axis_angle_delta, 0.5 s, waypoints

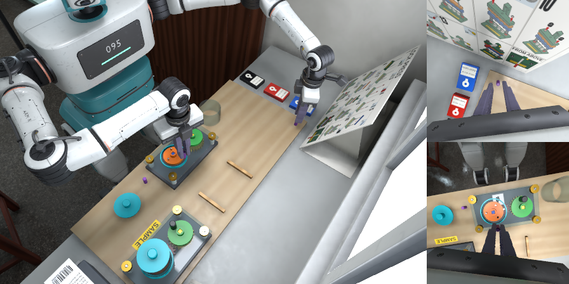R 409 -12 116, 1 0 -100, 23 97 0, 10. L 572 395 62, 0 0 -100, 57 -82 0, 26. Base. Camera 820 -324 909, -38 42 -82, 73 68 0

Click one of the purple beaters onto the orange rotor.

right position: -6.0 -0.1 -0.7; rotation: 0.02 0.05 -1.00 11.8; gripper: 0.0
left position: 0.0 0.0 0.0; rotation: -0.52 -0.79 0.32 0.1
base: 0.0 0.0 0.0
